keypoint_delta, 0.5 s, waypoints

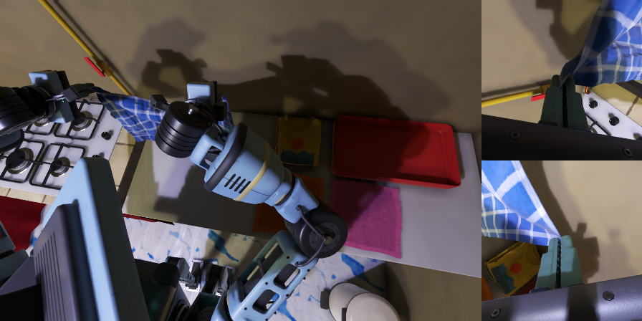R -106 443 334, 12 64 76, 10 -77 63, 2. L -462 443 394, 12 64 76, -10 77 -63, 2. Base. Camera 898, -10 93 35, 99 11 0

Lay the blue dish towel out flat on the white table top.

R500500500499504497500497502 L490500502500504497501497502 B500500500
